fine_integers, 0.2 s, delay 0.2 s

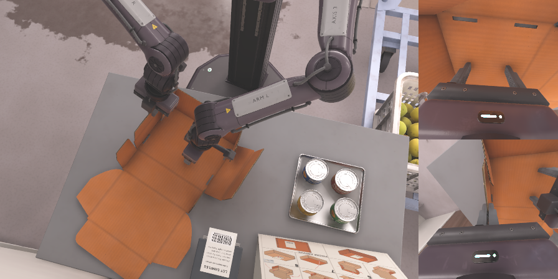R 485 -88 146, 10 -23 -97, 15 97 -21, 2. L 503 48 18, -3 -21 -98, 99 -15 0, 79. Base. Camera 833 270 1119, -32 -17 -93, -42 91 -2
48528,-8785,14592,2070,30003,-3343,227,50299,4759,1824,22715,19468,-2443,7864,0,0,0

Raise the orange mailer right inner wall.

48614,-8747,14992,2055,29971,-3132,2231,50155,4910,491,22758,19481,-2408,7860,-2,4,4
